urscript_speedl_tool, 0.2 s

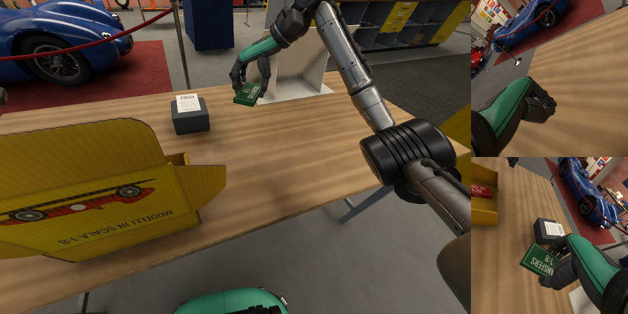R 47 237 453, -1 100 -5, -94 1 33, 52, tips 14 12 125, 20 79 125, 4 79 125, -12 79 122, -27 76 109. L -496 323 243, 2 100 2, 77 0 -64, 0, tips 13 -40 123, 22 -49 125, 4 -51 125, -12 -50 122, -28 -53 109. Base. Head -9 35. Camera 1193, 3 76 65, 100 -4 0

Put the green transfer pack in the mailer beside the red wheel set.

speedl(in_tool([0.201, 0.091, 0.043, 0.02, 0.06, -0.52]), a=5) # right
rq_move(157) # right
set_thumb([0.000, 0.000, 0.000]) # right
set_index([0.000, 0.000, 0.000]) # right
set_middle([0.000, 0.000, 0.000]) # right
set_ring([0.000, 0.000, 0.000]) # right
set_little([0.000, 0.000, 0.000]) # right
speedl(in_tool([0.000, 0.000, 0.000, 0.00, 0.00, 0.00]), a=5) # left
rq_move(255) # left
set_thumb([0.000, 0.000, 0.000]) # left
set_index([0.000, 0.000, 0.000]) # left
set_middle([0.000, 0.000, 0.000]) # left
set_ring([0.000, 0.000, 0.000]) # left
set_little([0.000, 0.000, 0.000]) # left
set_base([0.000, 0.000, 0.00])
set_head([0.00, 0.00])
